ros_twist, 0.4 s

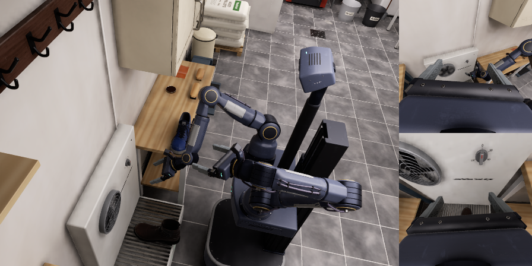R 577 38 733, 77 14 -62, 14 -99 -5, 110. L 320 253 1207, 83 -42 -36, -46 -89 -3, 110. Camera 288 966 2073, 6 -69 -73, -98 -19 9

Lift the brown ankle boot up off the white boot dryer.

right_twist: {linear: {x: -0.148, y: 0.082, z: -0.147}, angular: {x: -0.08, y: 0.03, z: -0.22}}
right_gripper: {position: 0.110}
left_twist: {linear: {x: 0.000, y: 0.001, z: 0.000}, angular: {x: 0.00, y: 0.00, z: 0.00}}
left_gripper: {position: 0.110}
